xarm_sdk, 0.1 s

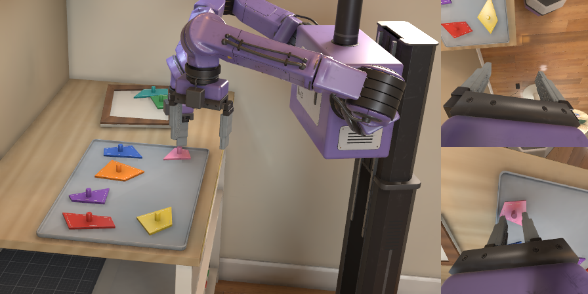R 436 -158 856, 0 0 -100, -12 99 0, 32. L 464 349 1091, 0 0 -100, -87 50 0, 94. Camera 681 1650 1685, -18 -89 -42, -98 17 5
right.set_servo_cartesian([435.8, -158.1, 856.4, -179.9, 0.0, -173.4])
right.set_gripper_position(292)
left.set_servo_cartesian([464.5, 348.8, 1091.4, -179.9, 0.0, -119.9])
left.set_gripper_position(850)

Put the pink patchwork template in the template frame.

right.set_servo_cartesian([435.3, -158.4, 837.1, -179.9, 0.0, -173.3])
left.set_servo_cartesian([464.5, 348.6, 1091.4, -179.9, 0.0, -119.9])
